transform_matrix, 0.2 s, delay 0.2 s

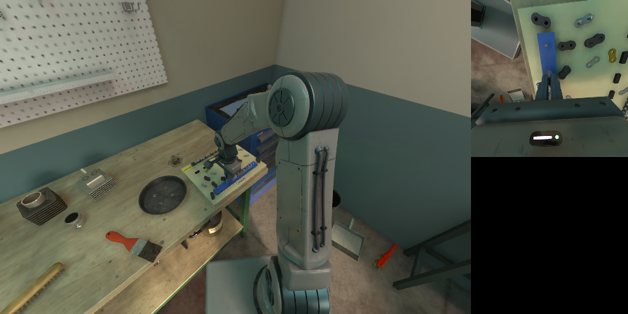R 476 119 55, 0 0 -100, 81 59 0, 4. Base. Camera 5 141 642, 71 -8 -70, -11 -99 0
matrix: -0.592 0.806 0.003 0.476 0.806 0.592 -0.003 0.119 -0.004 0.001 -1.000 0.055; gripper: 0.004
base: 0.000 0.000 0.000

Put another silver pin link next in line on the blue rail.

matrix: -0.592 0.806 0.005 0.476 0.806 0.592 -0.003 0.120 -0.005 0.002 -1.000 0.042; gripper: 0.000
